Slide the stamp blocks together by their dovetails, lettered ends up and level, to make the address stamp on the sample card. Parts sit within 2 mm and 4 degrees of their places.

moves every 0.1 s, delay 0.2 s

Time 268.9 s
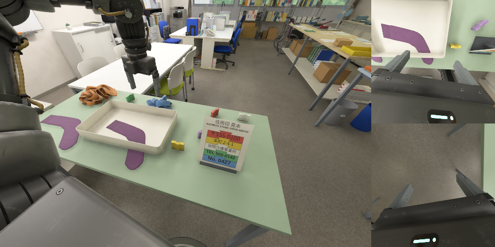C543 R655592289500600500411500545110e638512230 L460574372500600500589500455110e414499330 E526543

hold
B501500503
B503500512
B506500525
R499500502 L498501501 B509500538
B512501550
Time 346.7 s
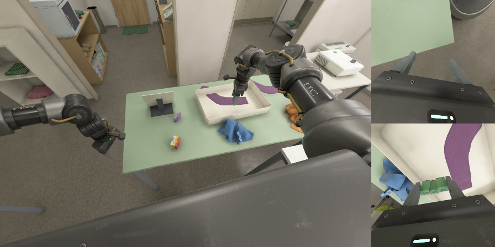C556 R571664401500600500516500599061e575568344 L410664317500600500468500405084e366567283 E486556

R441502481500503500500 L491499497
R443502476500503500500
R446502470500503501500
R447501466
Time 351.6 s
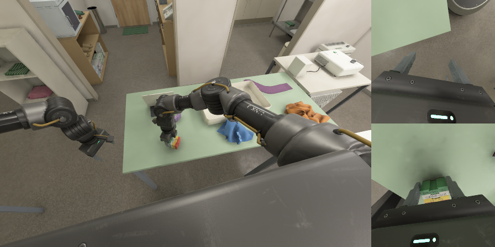C556 R477690341500600500533500594061e528589333 L403664315500600500468500405084e362566280 E486556

hold
R500501500500500500523
R500500500
hold
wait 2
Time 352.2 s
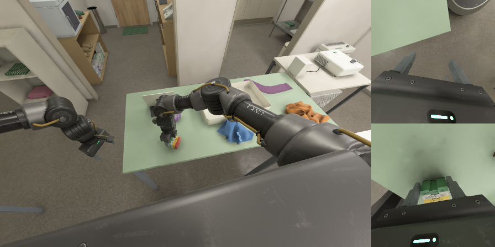C556 R477690341500600500533500595078e528589333 L403664315500600500468500405084e362566280 E486556

hold
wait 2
R500495500
R500488500
R501478500
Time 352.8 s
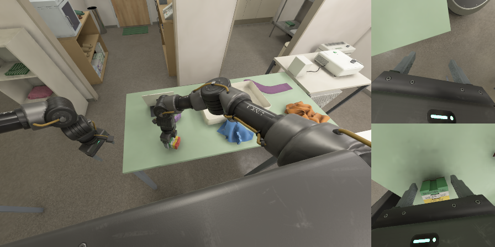C556 R477690341500600500533500595084e528589333 L403664315500600500468500405084e362566280 E486556

R502472499
R506470498
R509475496
R509481497
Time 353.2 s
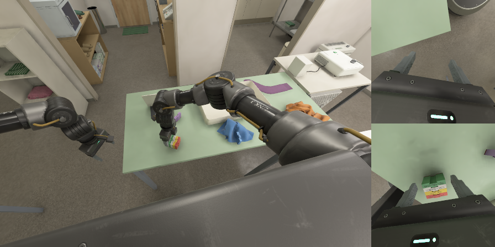C556 R478680341500600500533500595084e531583336 L403664315500600500468500405084e362566280 E486556

R507488497500503500460
R504494499500516500500
R502499499500531500500
R500500499499546500500e501504499
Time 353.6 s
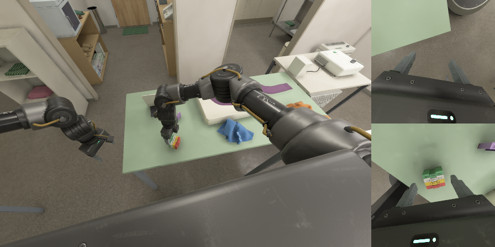C556 R481674340500600500539500592080e536580339 L403664315500600500468500405084e362566280 E486556

R500500500500555500500e500500500
R500500500500560500500e499499500
R500500500500562500500e499499500
R500500500500562500500e499499500
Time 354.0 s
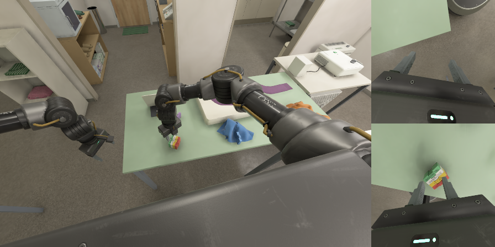C556 R481675340500600500588500547044e536581338 L403664315500600500468500405084e362566280 E486556

R500500500500561500500e499499500
R500500500500561500500e500501500
R500499500500562500500e500500500
R501500500500562500500e500502500
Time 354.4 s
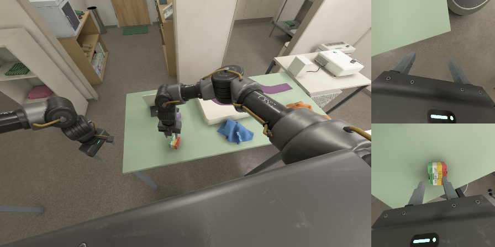C556 R481675340500600500594500467044e536581338 L403664315500600500468500405084e363566280 E486556

R500500500500562500500e499500500
R500500499500561500500e499499500
R500500500500562500500e499500500
R500500500500561500500e499499500
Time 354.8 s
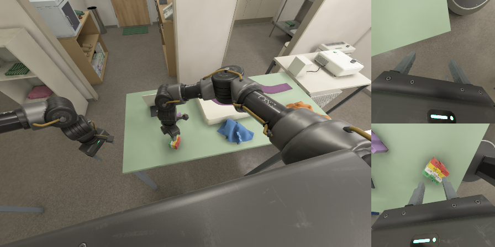C556 R481675340500600500540500408044e536581338 L403664315500600500468500405084e362566280 E486556

R501500500500558500500e501501500
R507499499501541500500e506498502
R515500498502523501500e514496505
R529501497503514501500e528497508
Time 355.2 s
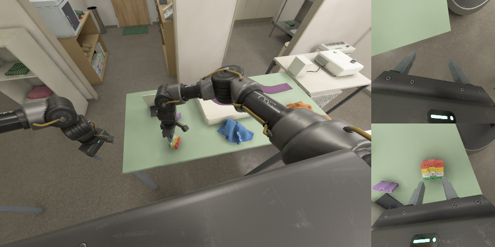C556 R482675340500600501468501405044e537581339 L403664315500600500468500405084e363566280 E486556

R541502495505515501500e540502508
R550503493506518502500e549505507
R552503493507519503500
R553503494507520503500
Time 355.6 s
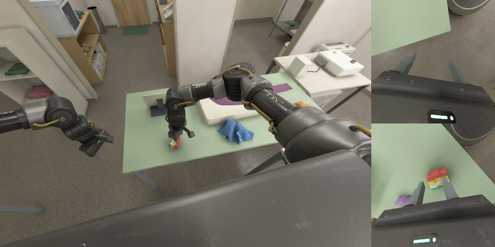C556 R495675338499600507449506414044e550581341 L403664315500600500468500405084e363566280 E486556

R553503493506520503500
R553503493506520503500 L500500500
R553502493506520504500
R553503493507520505500
